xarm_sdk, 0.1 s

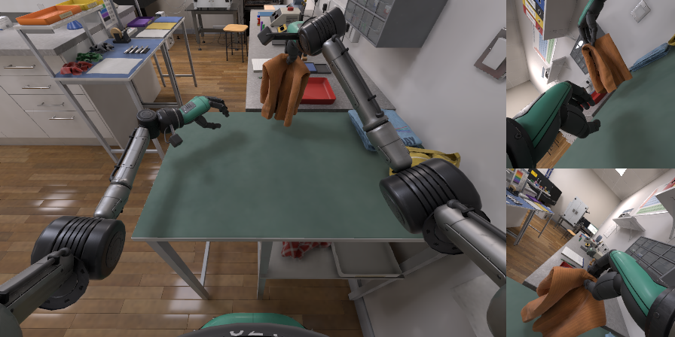R 729 -105 1143, 51 1 -86, 86 4 51, 0, tips 17 43 122, 21 59 126, 5 57 125, -12 51 122, -28 53 109. L 679 106 974, 43 -56 -71, -43 56 -71, 30, tips 15 -24 124, 21 -69 125, 4 -70 125, -12 -70 121, -27 -72 109. Base. Head 0 45. Camera 106 1 1371, 67 0 -75, 0 -100 0
right.set_servo_cartesian([729.2, -105.1, 1143.3, 149.6, 0.5, 92.1])
right.set_gripper_position(0)
right.move_thumb(17.1, 42.6, 122.0)
right.move_index(21.0, 58.5, 125.9)
right.move_middle(4.7, 56.6, 124.9)
right.move_ring(-12.3, 51.4, 121.8)
right.move_little(-27.9, 53.5, 109.5)
left.set_servo_cartesian([678.9, 106.1, 973.5, -135.1, 0.1, -142.4])
left.set_gripper_position(266)
left.move_thumb(15.2, -24.5, 124.2)
left.move_index(20.9, -69.2, 124.9)
left.move_middle(4.0, -69.7, 125.0)
left.move_ring(-12.4, -69.8, 121.4)
left.move_little(-27.5, -71.5, 109.4)
base.move(0.0, 0.0, 0.0)
head.move(0.0, 45.0)

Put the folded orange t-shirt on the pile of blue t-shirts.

right.set_servo_cartesian([733.8, -135.8, 1153.9, 148.5, 0.6, 92.4])
right.move_thumb(18.5, 66.4, 110.0)
right.move_index(20.0, 39.9, 118.5)
right.move_middle(4.9, 49.1, 121.5)
right.move_ring(-12.2, 51.6, 121.5)
left.set_servo_cartesian([678.8, 105.7, 973.6, -135.1, 0.1, -142.4])
left.set_gripper_position(264)
left.move_thumb(15.1, -24.6, 124.2)
left.move_index(20.9, -69.9, 125.0)
left.move_middle(3.8, -70.2, 125.2)
left.move_ring(-12.4, -70.2, 121.2)
left.move_little(-28.0, -71.4, 109.4)
base.move(0.1, -0.2, 0.0)
head.move(0.0, 44.9)
